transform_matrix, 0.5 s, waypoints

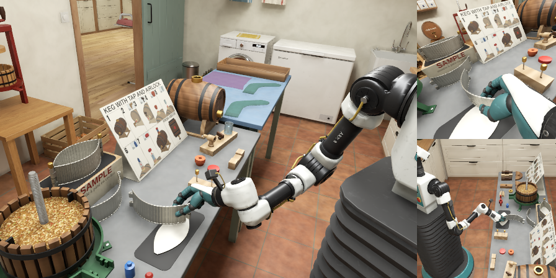R 389 -473 60, 71 -23 -67, -34 -94 -4, 12, tips 15 32 124, 24 59 125, 6 59 125, -10 42 57, -22 41 51. Base. Camera 757 106 683, -55 -69 -48, -80 59 8
matrix: 0.620 -0.342 0.706 0.389 -0.256 -0.939 -0.230 -0.473 0.742 -0.039 -0.670 0.060; gripper: 0.012; thumb: 0.015 0.032 0.124; index: 0.024 0.059 0.125; middle: 0.006 0.059 0.125; ring: -0.010 0.042 0.057; little: -0.022 0.041 0.051
base: 0.000 0.000 0.000

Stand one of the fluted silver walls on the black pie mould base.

matrix: 0.620 -0.342 0.706 0.388 -0.256 -0.939 -0.230 -0.473 0.742 -0.039 -0.670 0.062; gripper: 0.025; thumb: 0.015 0.026 0.124; index: 0.024 0.066 0.125; middle: 0.006 0.067 0.125; ring: -0.010 0.041 0.064; little: -0.022 0.040 0.059
